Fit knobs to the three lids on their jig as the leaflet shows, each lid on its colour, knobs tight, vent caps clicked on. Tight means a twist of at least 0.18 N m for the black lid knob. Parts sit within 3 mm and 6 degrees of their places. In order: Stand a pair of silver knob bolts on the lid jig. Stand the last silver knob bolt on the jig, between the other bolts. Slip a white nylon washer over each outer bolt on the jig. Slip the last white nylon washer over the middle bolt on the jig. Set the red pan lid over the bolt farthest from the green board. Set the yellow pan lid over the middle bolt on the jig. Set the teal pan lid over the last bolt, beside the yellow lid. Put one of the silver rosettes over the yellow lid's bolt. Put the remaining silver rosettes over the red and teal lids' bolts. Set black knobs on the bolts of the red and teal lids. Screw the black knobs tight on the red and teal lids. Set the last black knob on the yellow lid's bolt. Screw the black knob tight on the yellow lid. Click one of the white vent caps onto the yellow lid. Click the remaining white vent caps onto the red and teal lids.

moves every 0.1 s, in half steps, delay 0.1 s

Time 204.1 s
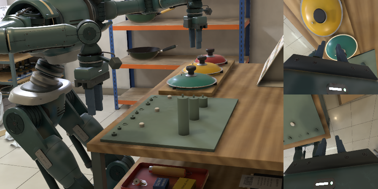C516 R459591525500600500461500408030e385538515 L546581685500600500541500409030e504537747

L452524389500526500500e543502443
L453528391500526500500e542502437
L451528392500526500500
L450528390499526502500
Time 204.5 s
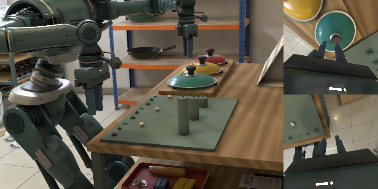C516 R459591525500600499461499408030e385537515 L535586661501600500522500403030e513538733

L452528389499524502500
L453526391500524500500
L452528389499526498500
L452526389498526501500
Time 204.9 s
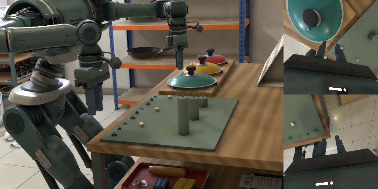C516 R459591525500600499461499408030e385537515 L525592638500600500504500400030e520541712

L450526390498524501500
L450528390500526500500
L453528391500526500500
L453528391498526501500
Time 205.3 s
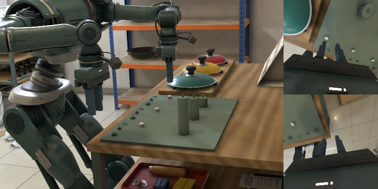C516 R459591525500600499461499408030e385537515 L514598614500600501485501401030e521544688

L454528397498524499500
L460528408498520499500
L467528424500516500500
L477526444500514500500
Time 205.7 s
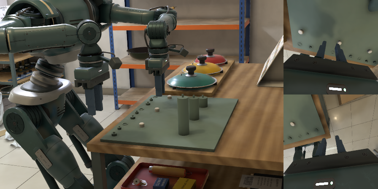C516 R459591525500600499461499408030e385537515 L505604594500600501470500405030e515547668

L486520467
L493514483498504499500
L498508492
hold
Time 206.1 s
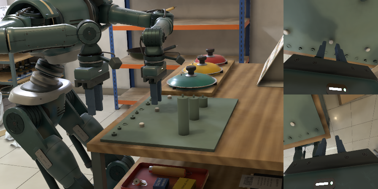C516 R459591525500600500461500408030e385537515 L503607589500600500466500406030e513548663

hold
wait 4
L501506502
L502512501
L502520499
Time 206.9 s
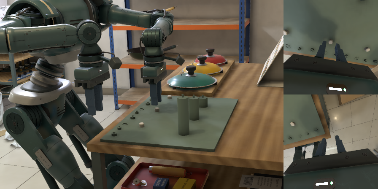C516 R459591525500600500461500408030e385537515 L503608589500600500466500406030e513549664

L499524498
L500522500
L500518500
L500512500
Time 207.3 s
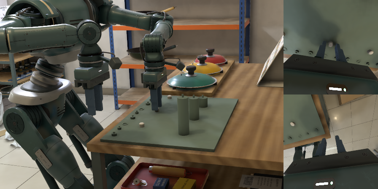C516 R459591525500600500461500408030e385537515 L503613589500600500466500406030e512551663

L500506500
hold
hold
L500500500500500500470
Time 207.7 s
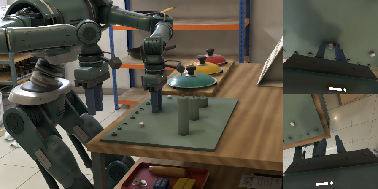C516 R459591525500600500461500408030e385537515 L503614589500600500466500406030e512552663

hold
hold
hold
hold
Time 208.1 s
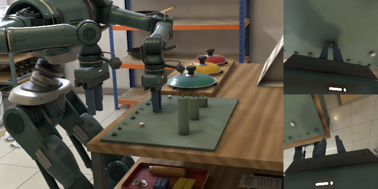C516 R459591525500600500461500408030e385537515 L503614589500600500466500406015e512552663

hold
L502492508
L508482520
L516474539500498500500
L522472558501496502500
L529466581501494502500
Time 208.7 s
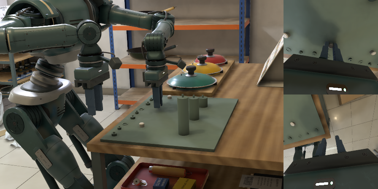C516 R459591525500600500461500408030e385537515 L505610595500600499466500406015e516549671

L536462598500494500500
L539462607502494499500
L540462613502494501500
L540462613501494502500
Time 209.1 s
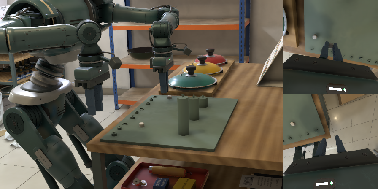C516 R459591525500600500461500408030e385537515 L513602616500600499471500404015e521545694

L541462615500494500500
L541462615502494499500
L543462615502494499500
L543462616502494501500
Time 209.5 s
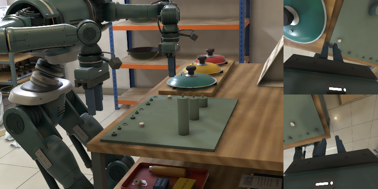C516 R459591525500600500461500408030e385537515 L522594641500600499475499403015e518540719

L543462615502494501500
L540462613500494500500
L540462613500492500500e451480588
L541462615502492499500
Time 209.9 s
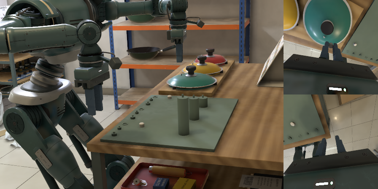C516 R459591525500600500461500408030e385537515 L531585665500600499480499402015e509537740

L543462615502494499500
L542468613500494500500
L541476615501494502500
L541496615502494501500
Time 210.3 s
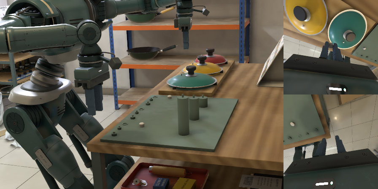C516 R459591525500600500461500408030e385537515 L540578690500600499485499401015e498535753

L542518611502494499500
L533550588499494498500
L523574564
L515578535502498499500
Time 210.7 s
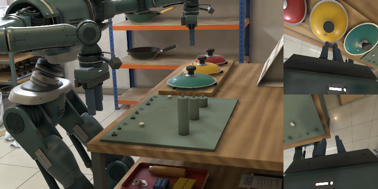C516 R459591525500600500461500408030e385537515 L547584711500600499489499401015e490537760

L507566515
L501544504
L501526502
L500512500
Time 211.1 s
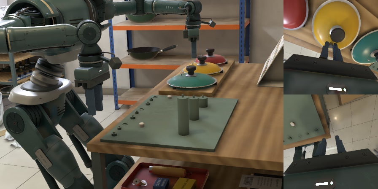C516 R459591525500600500461500408030e385537515 L549597715500600500489500401015e489539760

L500504500
hold
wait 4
L496504499
L489508499
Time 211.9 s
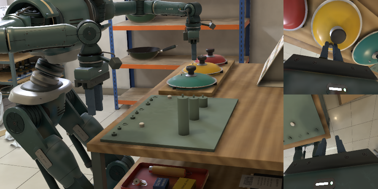C516 R459591525500600500461500408030e385537515 L548598715500600500489500401015e489539760

L489512499
L493512498
L498512499
L500512500
